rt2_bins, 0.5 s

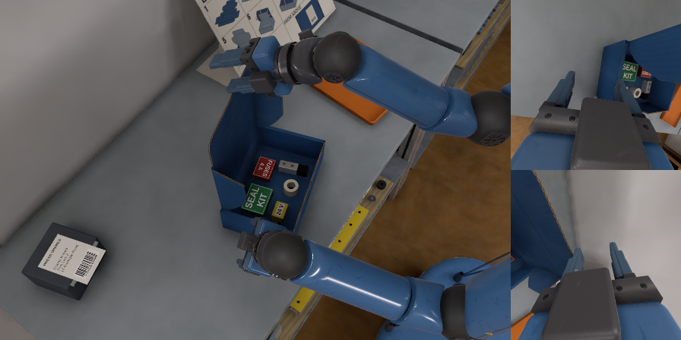R 690 220 1142, 82 32 -47, 43 17 88, 50. L 520 357 874, 53 -15 -84, 33 -87 37, 75. Base. Camera 205 636 1818, 38 -37 -85, -74 -67 -4

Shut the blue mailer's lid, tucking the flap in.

0 137 133 111 129 128 131 119 126 127 122 128 128 128 53 128 128 128
